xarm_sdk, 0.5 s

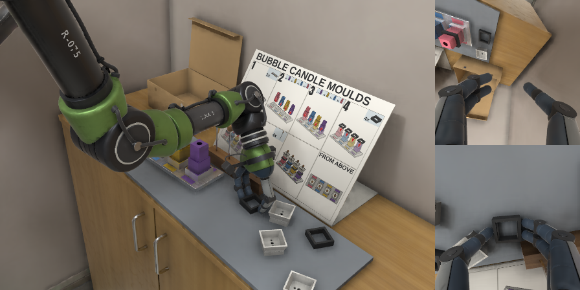R 523 -288 30, 0 0 -100, 29 96 0, 47, tips 0 -33 145, 12 32 146, -12 31 146. L 481 298 256, 50 1 -86, -11 99 -6, 53, tips 0 36 146, 12 -34 146, -12 -34 147. Base. Camera -136 -716 678, 65 54 -54, 65 -76 3
right.set_servo_cartesian([523.2, -287.7, 30.3, 179.9, 0.0, 163.0])
right.set_gripper_position(318)
right.move_thumb(0.0, -32.7, 145.5)
right.move_index(11.5, 31.9, 146.4)
right.move_middle(-11.5, 31.3, 146.3)
left.set_servo_cartesian([480.7, 298.1, 255.8, -176.0, 30.1, -171.5])
left.set_gripper_position(359)
left.move_thumb(0.0, 36.1, 145.9)
left.move_index(11.5, -34.0, 146.5)
left.move_middle(-11.5, -34.4, 146.6)
base.move(0.0, 0.0, 0.0)

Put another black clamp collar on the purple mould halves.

right.set_servo_cartesian([523.2, -287.6, 30.7, 179.9, -0.1, 163.0])
right.set_gripper_position(167)
right.move_thumb(0.0, -9.1, 138.1)
right.move_index(11.5, 13.1, 141.9)
right.move_middle(-11.5, 13.0, 141.7)
left.set_servo_cartesian([518.9, 218.8, 138.6, -179.2, 8.5, -182.7])
left.set_gripper_position(396)
left.move_thumb(0.0, 39.1, 145.8)
left.move_index(11.5, -37.3, 146.4)
left.move_middle(-11.5, -36.8, 146.5)
